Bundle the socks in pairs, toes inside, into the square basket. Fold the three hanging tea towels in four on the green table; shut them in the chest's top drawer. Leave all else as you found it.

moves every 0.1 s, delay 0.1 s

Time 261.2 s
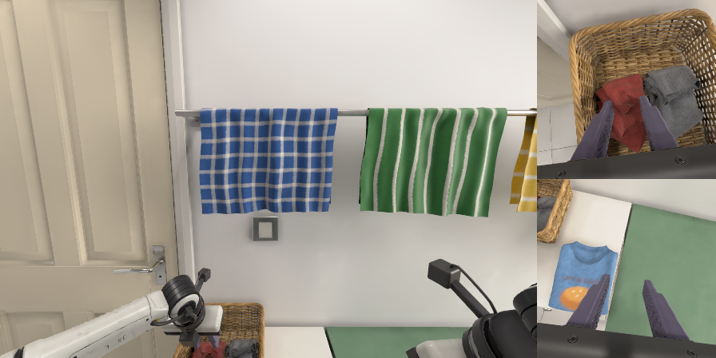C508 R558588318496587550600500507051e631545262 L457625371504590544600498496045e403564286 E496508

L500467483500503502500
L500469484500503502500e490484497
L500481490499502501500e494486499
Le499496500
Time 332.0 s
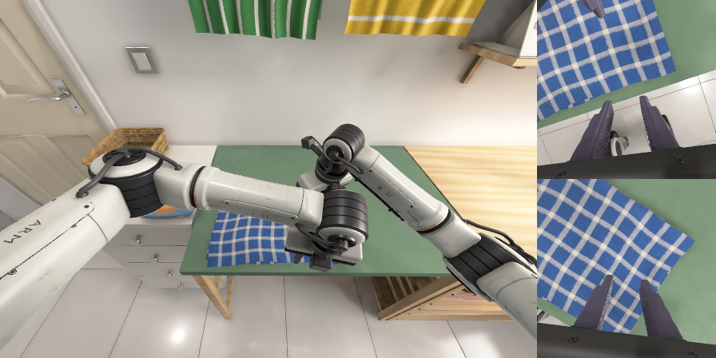C545 R532619343495599514593500537041e587577287 L526621303498599516599505485041e455551305 E500545

R494507500494510500500e494490509 L514506482493488500500
R495507500494510500500e495490509 L513506482494488500500
R495508500494509500500e494492508 L512506483495489499500
R495508501495509500500 L510506483495489499500
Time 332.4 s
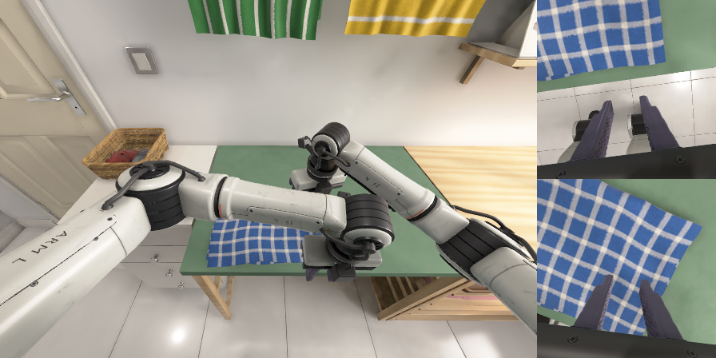C545 R529623343496600504598503521041e585573291 L532623295496600505600504503041e461555302 E500545

R496506500496507500500 L508505486495491500500
R498503500498504500500
hold
R500500500500500500500 L500500500500500499500
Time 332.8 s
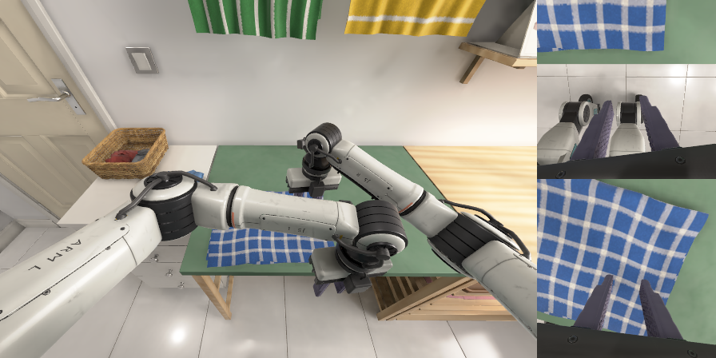C545 R528625344497600499599503512041e582573292 L535625290496600499599504513041e463557301 E500545

hold
hold
B502500498
B512500492
